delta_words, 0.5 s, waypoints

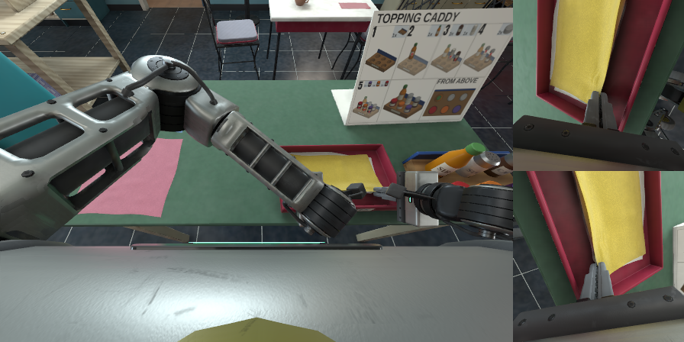R 332 432 166, -8 88 47, -1 -47 88, 2. L 117 432 166, 7 88 47, 1 47 -88, 2. Base. Head 0 62. Camera 462, 0 88 47, 100 0 0

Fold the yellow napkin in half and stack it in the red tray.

R up 2 tipaway 0 open 15 L up 2 tipaway 0 open 15 B499500500 E500498
